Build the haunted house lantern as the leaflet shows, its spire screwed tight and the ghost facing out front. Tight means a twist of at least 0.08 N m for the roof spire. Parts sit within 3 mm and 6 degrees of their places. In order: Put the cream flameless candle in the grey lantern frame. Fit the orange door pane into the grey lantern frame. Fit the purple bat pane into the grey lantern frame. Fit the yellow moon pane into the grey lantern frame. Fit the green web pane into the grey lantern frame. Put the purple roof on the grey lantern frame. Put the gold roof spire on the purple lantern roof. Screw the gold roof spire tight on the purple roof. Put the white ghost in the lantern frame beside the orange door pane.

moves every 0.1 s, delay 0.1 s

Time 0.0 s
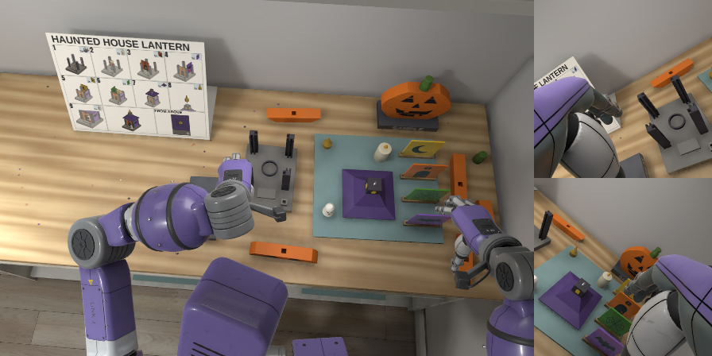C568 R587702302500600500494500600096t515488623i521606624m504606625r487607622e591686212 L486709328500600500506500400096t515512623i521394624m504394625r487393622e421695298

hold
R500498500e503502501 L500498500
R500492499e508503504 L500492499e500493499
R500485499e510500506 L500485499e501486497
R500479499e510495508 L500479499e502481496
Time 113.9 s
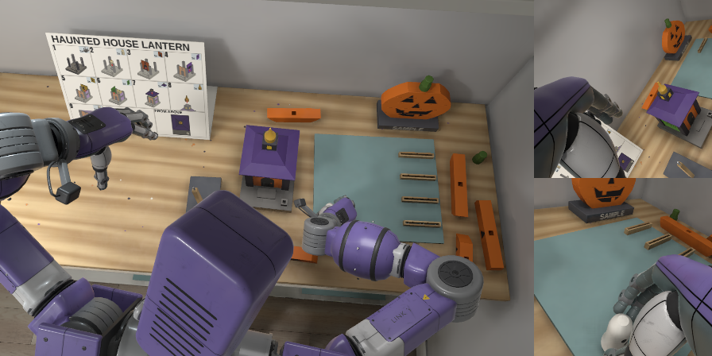C568 R541774339485594531589500546037t515520624i524573625m506573625r490540566e585700277 L439661325500600500441500419096t515512623i521394624m504394625r487393622e371665308

Rt500501500i499499500m500499500
Rt501507499i499497499m500497499r500500499
Rt500503500i500497500m500496500r500500501
Rm500496500r500500501
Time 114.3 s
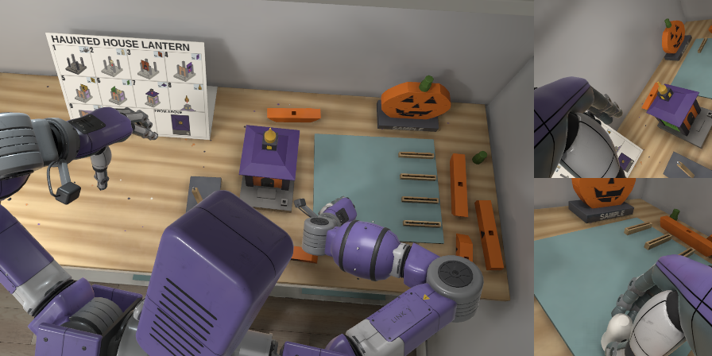C568 R541774339485594531589500546023t515528624i524566625m506566625r490540566e585700277 L439661325500600500441500419096t515512623i521394624m504394625r487393622e371665308

Rt500499500i500501500m500501500
Rt501507498i499498499m500499499r500500499
Rt502514496i499495498m500495498r500500497
R500499500t502516495i499492497m500493497
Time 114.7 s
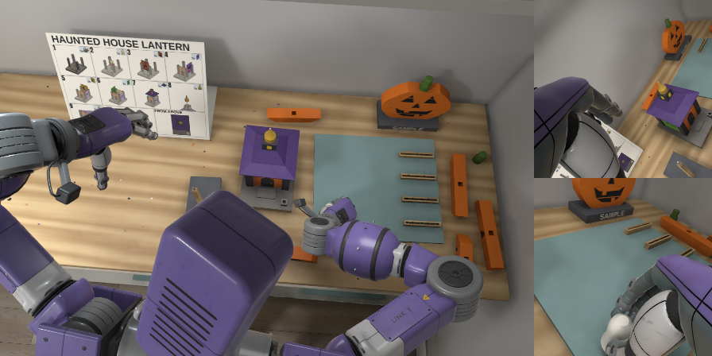C568 R541774339485594531589500546020t515530624i524564625m506564625r490540566e585699277 L439661325500600500441500419096t515512623i521394624m504394625r487393622e371665308

R500493500m500493497r500500497
R500486500t501515496i498492498m500492498r500500497
R500482500r500500497
R500483500r500500497
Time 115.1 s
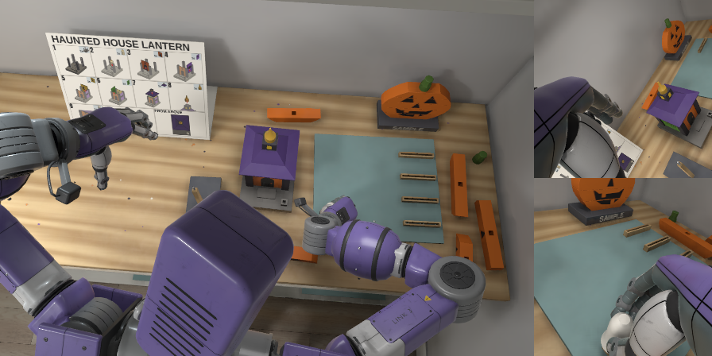C568 R541771339485594531589500546017t515532624i524563625m506564625r490540562e585698277 L439661325500600500441500419096t515512623i521394624m504394625r487393622e371665308

R500490500r500500497
hold
Rt501515495m499492496r500501498
hold
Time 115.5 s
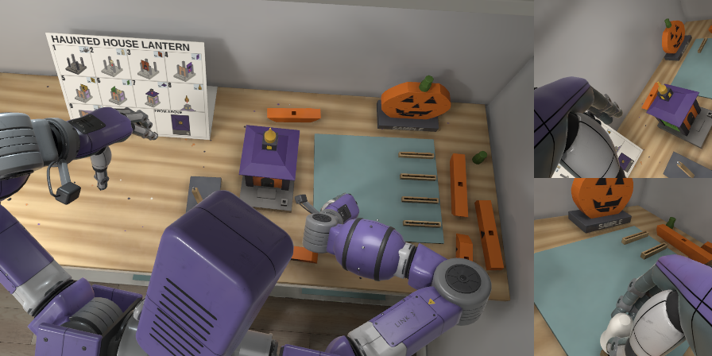C568 R541766339485594531589500546017t515532624i523563625m506563625r490540558e586697276 L439661325500600500441500419096t515512623i521394624m504394625r487393622e371665308

R499499500
R495491500m500493497r500501499
R488483501499501499500e493492512
R474483502499502499500e484491526
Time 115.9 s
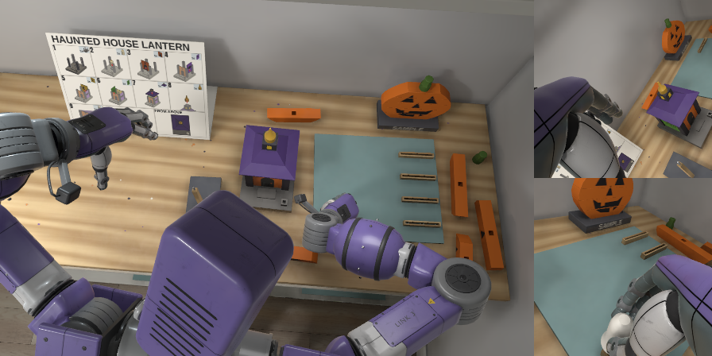C568 R540765339485594531589500546017t515532624i523563625m505563625r490541557e586696276 L439661325500600500441500419096t515512623i521394624m504394625r487393622e371665308

R462487504499502499500r499501499e475494537
R455493505498502498500e465500544
R455500506498503498500e462505542
R458506507499502499500e462509536
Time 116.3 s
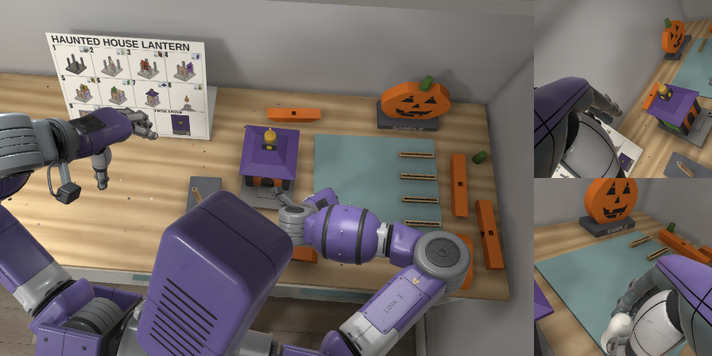C568 R526759340488595529590499543017t515532624i523563625m506563625r489543556e576694290 L439662325499600500441499419096t515512623i521394624m504394625r487393622e371665308

R466511508499501499500e468510527
R478513509499501499500
R488513509499501499500
R496509505
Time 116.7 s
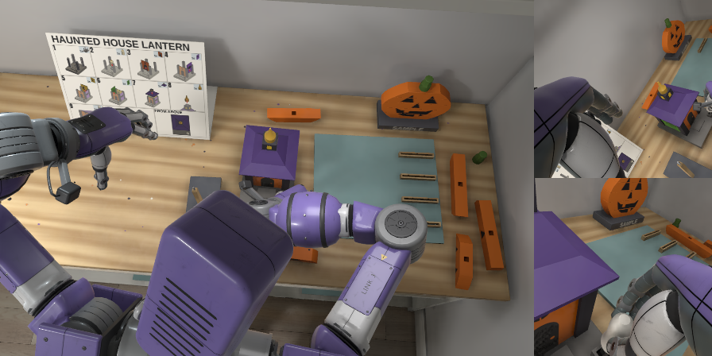C568 R511763343490596528591497540017t515532624i523563625m506563625r489543556e561698302 L439661325500600500441500419096t515512623i521394624m504394625r487393622e371665308

hold
R500500500
hold
hold
R500503499502500500500
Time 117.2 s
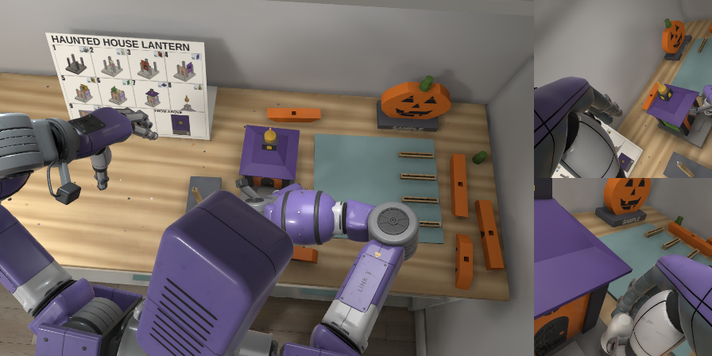C568 R510765345491596527592497540017t515532624i523563625m506563625r489543556e560699304 L439661325500600500441500419096t515512623i521394624m504394625r487393622e371665308

R499505498503501501500
R499507498502501501500t500514495
R500507500
R500508500
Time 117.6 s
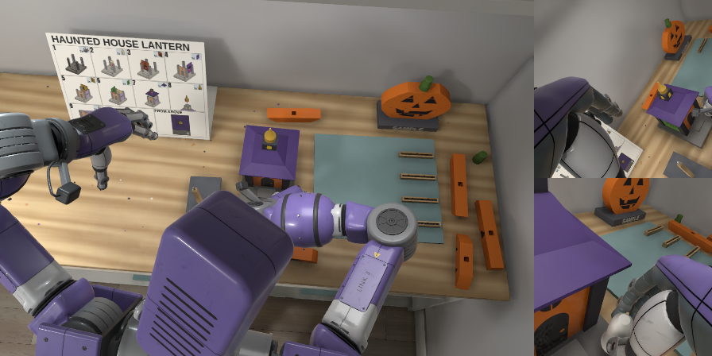C568 R509767344490595530592497539017t515532624i523563625m506563625r489543556e560701303 L439661325500600500441500419096t515512623i521394624m504394625r487393622e371665308

R500507500
R500504500
hold
hold
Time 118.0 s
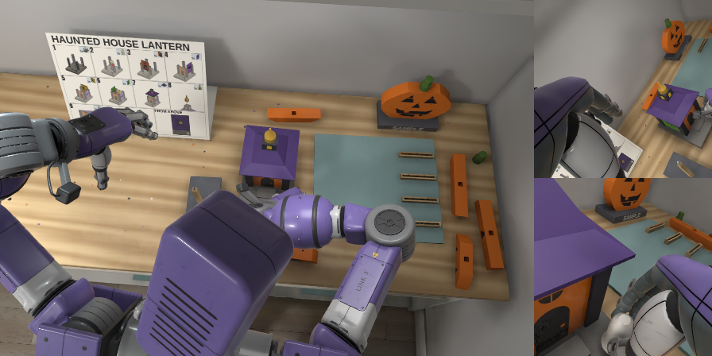C568 R509770344490595530592497539017t514532624i523563625m506563625r489543556e559703303 L439661325500600500441500419096t515512623i521394624m504394625r487393622e371665308

Rt500507498i500496499m500496499
R500500500t500499500i500499500m500499500
R500498500i500501500m500501500
R500495499t500499500i499502500m500502500
R500487495t500499500i500503500m500503500e502491500
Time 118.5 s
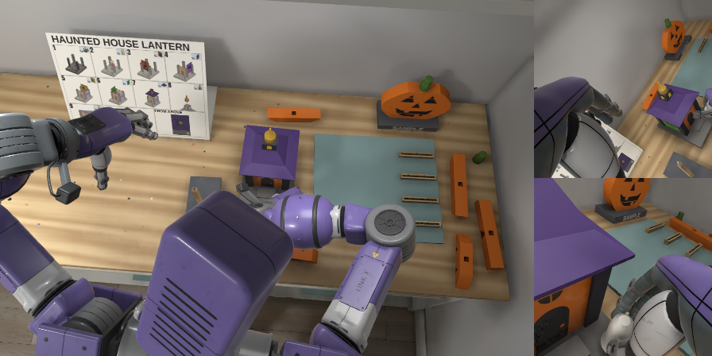C568 R509769344490595530592497539020t514529624i523564626m506564625r489543556e559703303 L439661325500600500441500419096t515512623i521394624m504394625r487393622e371665308

R499476490t500498500i500503500m500503500e502484500
R498464489t500491500i500508500m500508500r500499504
R499454491t500489500i500510500m500510500r500499505
R500450494t501491500r501499505e504473497
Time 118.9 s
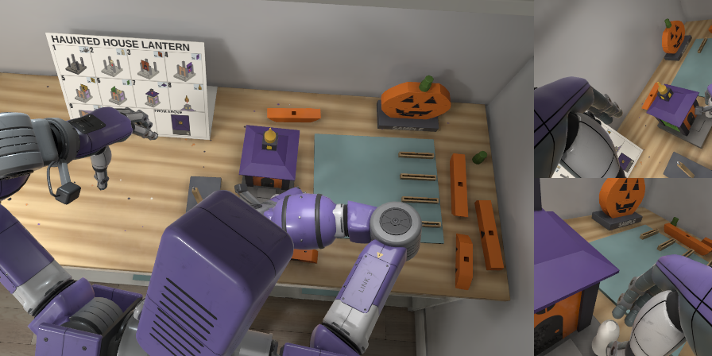C568 R509760341490595531592497539028t514526624i523569626m506569625r489542557e561697303 L439661325500600500441500419096t515512623i521394624m504394625r487393622e371665308

R500449497r501499505e501464497
R499452499m501501500r500499505e498455496
R499456500r500499504e498453493 Le500500500
R500471500e498466493
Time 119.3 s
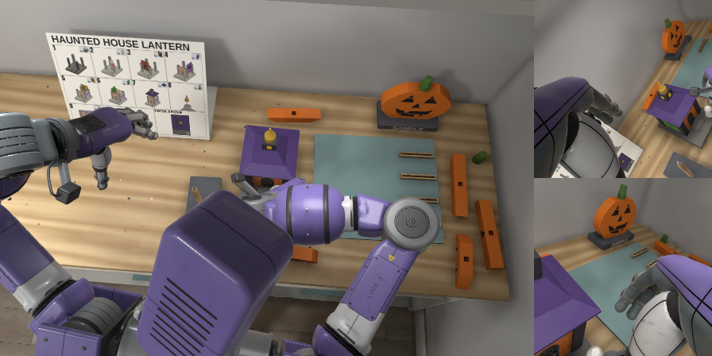C568 R509738339490595531592497539044t515518624i523577626m506577625r490541564e562682301 L439661325500600500441500419096t515512623i521394624m504394625r487393622e371665308

R500485501e499479495
R501495501
hold
hold
